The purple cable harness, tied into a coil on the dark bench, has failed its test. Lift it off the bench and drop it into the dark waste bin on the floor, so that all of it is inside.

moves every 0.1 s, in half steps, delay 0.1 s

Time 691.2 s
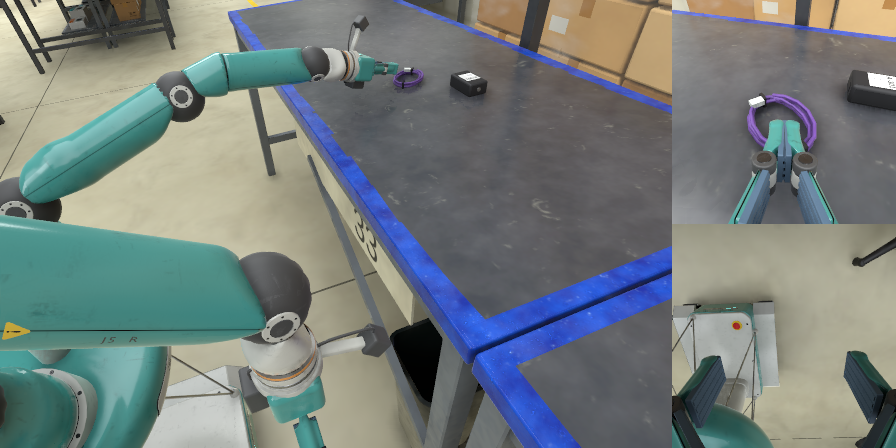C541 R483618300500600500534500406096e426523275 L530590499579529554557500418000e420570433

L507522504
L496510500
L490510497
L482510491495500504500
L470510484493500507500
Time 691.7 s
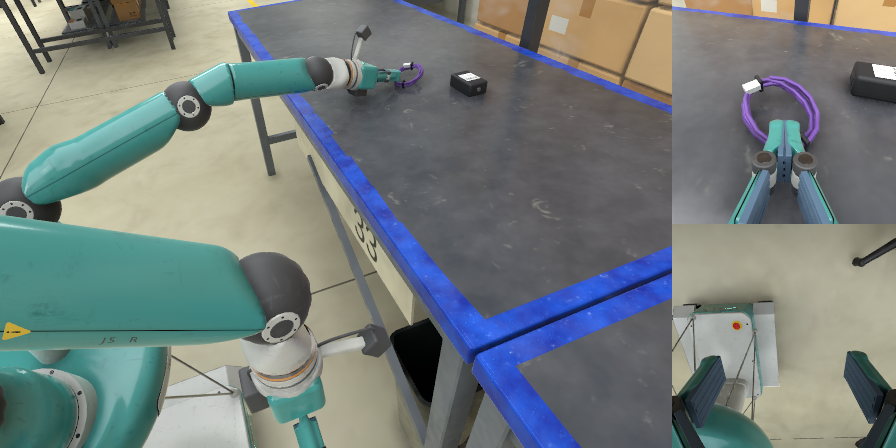C541 R483618300500600500534500406096e426523275 L530594499579528554557500418000e422575433

L459506475494500510500
L450494467494500510500
L441494462493500512500
L440498464491500511500
L445498467492500509500
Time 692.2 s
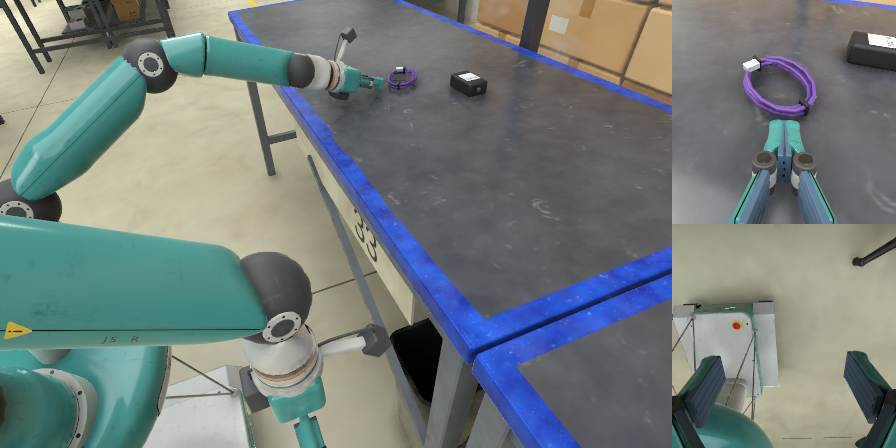C541 R483618300500600500534500406096e426523275 L518595492576539552557500418000e411556434

L453498469494500510500
L462498474495500509500
L472496481496500507500
L487488490497500505500
L502478497497500505540
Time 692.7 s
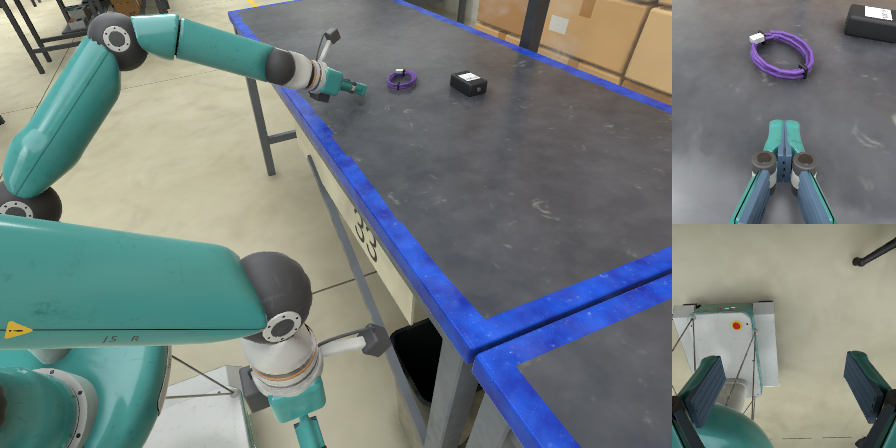C541 R483618300500600500534500406096e426523275 L508595485573547550557500418000e402544433

L514472497496500507540
L523474493495502509540
L530474490494502510540
L534480490491502515537
L533486488487504518500
